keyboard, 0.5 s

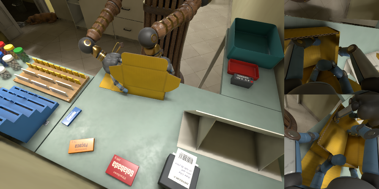R -56 620 562, 79 56 -24, -32 4 -95, 146, tips 0 -64 175, 90 0 179, 3 102 179, 26 0 113. L 131 614 494, 37 91 -16, 81 -23 54, 59, tips 0 21 178, 59 0 179, 0 -58 180, 26 0 113. Base. Camera 1463, 1 82 58, 100 -1 0

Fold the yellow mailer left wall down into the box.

R> x12 thumb 0 -2 2 middle -11 10 -2 L> x2 thumb 0 5 2 index -3 -3 2 middle 0 2 0
